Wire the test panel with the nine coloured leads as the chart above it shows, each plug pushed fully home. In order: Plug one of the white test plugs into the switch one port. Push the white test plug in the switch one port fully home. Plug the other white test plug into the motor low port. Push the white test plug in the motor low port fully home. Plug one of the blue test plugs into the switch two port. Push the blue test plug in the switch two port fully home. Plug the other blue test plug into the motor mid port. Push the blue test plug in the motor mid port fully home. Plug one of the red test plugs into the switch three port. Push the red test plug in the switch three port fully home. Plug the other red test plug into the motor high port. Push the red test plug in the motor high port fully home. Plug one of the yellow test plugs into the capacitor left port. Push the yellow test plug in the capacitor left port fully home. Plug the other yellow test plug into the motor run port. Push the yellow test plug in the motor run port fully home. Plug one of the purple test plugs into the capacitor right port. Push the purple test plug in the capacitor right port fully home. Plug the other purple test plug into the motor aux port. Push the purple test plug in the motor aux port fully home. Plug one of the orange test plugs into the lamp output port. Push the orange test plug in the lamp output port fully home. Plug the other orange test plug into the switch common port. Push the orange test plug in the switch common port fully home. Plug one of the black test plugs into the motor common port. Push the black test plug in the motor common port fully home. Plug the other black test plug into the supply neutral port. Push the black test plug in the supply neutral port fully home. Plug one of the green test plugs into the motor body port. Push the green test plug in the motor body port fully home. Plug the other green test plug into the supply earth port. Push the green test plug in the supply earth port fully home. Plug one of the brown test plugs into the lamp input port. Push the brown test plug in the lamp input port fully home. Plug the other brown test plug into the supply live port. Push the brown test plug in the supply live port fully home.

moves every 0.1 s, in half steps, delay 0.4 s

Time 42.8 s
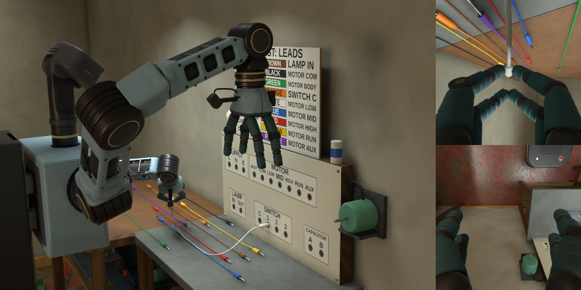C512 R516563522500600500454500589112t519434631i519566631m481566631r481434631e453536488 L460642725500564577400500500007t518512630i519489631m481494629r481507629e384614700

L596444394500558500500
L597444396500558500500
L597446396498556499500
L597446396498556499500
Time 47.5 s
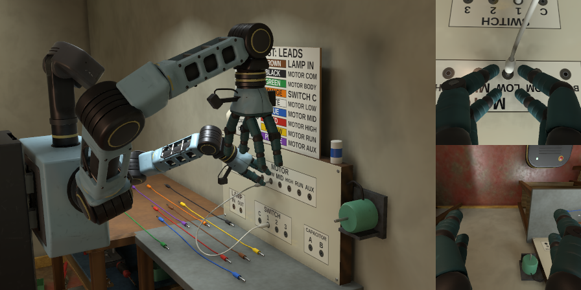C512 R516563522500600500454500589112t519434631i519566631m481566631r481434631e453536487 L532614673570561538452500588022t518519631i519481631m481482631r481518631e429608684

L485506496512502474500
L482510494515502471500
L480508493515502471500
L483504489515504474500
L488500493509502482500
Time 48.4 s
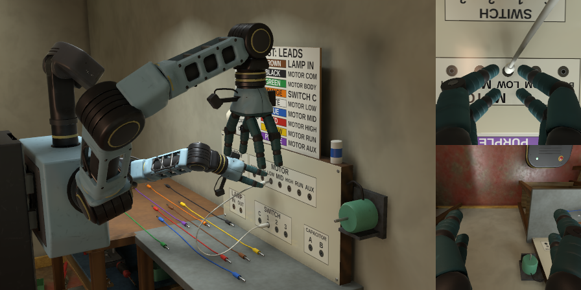C512 R516563522500600500454500589112t519434631i519566631m481566631r481434631e453536487 L529615672581540542454500589022t518519631i519481631m481482631r481519631e422613688

L492504501502500497500
L488508503503500492500t500495500i500505500m500504500r500495500
L486510502506500489500
L489506502506500489500t500495500i500505500r500494500
L492504501507500488500t500495500i500505500m500504500r500494500
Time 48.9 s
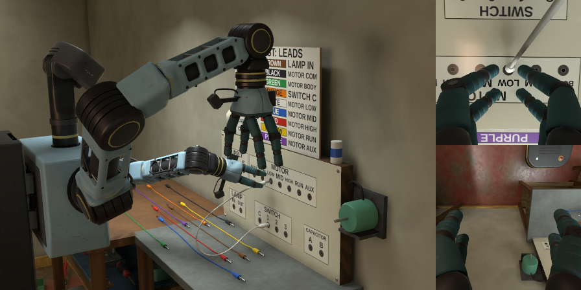C512 R516563522500600500454500589112t519434631i519566631m481566631r481434631e453536487 L528615671582538543454500589022t518519631i519481631m481482631r481519631e421614688

L494502501508500486500t500495500i500505500m500504500r500494500
L496500499507500485500t500495500i500505500r500494500
L494500498505500486500t500495500i500505500m500504501r500494500
L496500499506500489500t500501500i500500499m500504501r500495500
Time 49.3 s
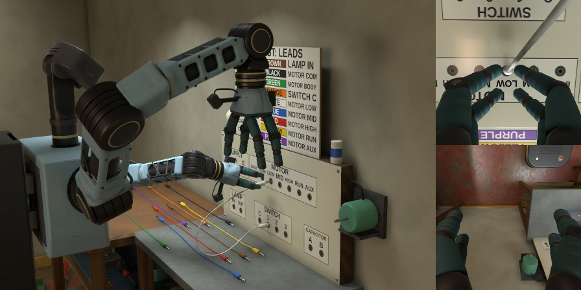C512 R516563522500600500454500589112t519434631i519566631m481566631r481434631e453536487 L527617672584533544454500589013t518514631i519485631m481485631r481514631e419616689

Li500500499m500504500
Lt500501499m500506500
L497500500501500498500t500488495i500516493m500514493r500486492
Lt500479489i500530483m500527482r500472481
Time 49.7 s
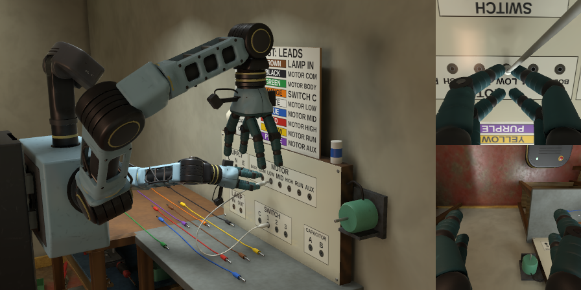C512 R516563522500600500454500589112t519434631i519566631m481566631r481434631e453536487 L526617671586525545454500589006t518510632i519488632m481489631r481508631e417618689

Lt500473484i500538473m500535472r500463470
Lr500465471
Lr500465472
hold
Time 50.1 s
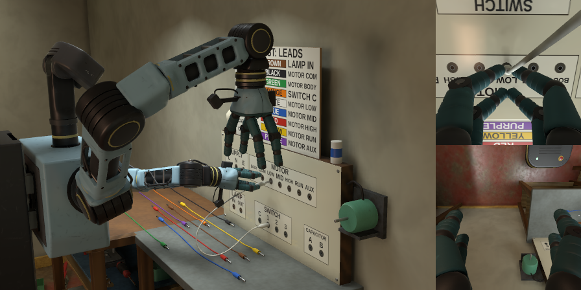C512 R516563522500600500454500589112t519434631i519566631m481566631r481434631e453536487 L526617671587521545454500589005t518510631i519489631m481493632r481505631e416618689

hold
L498492499
L501488498
L503488500
L506490502
L509492504
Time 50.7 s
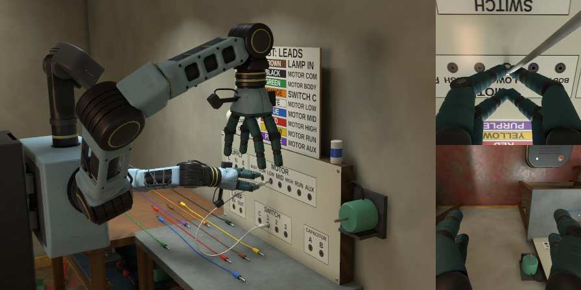C512 R516563522500600500454500589112t519434631i519566631m481566631r481434631e453536487 L526617671587521545454499589001t518508630i519491630m481494630r481504630e416619689

L512494507
L516496509
L517498511
L517500511
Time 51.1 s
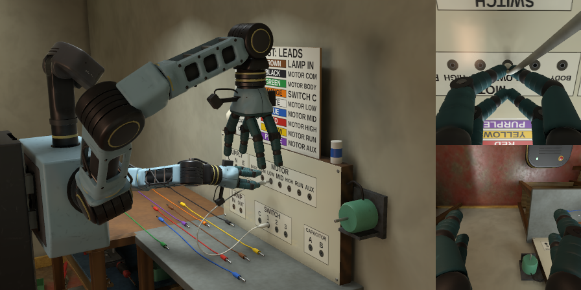C512 R516563522500600500454500589112t519434631i519566631m481566631r481434631e453536487 L527615671587521545454500589001t518508630i519491630m481494630r481504630e417618689

L516498512
L520498513
L523500515500500497500
L527500518
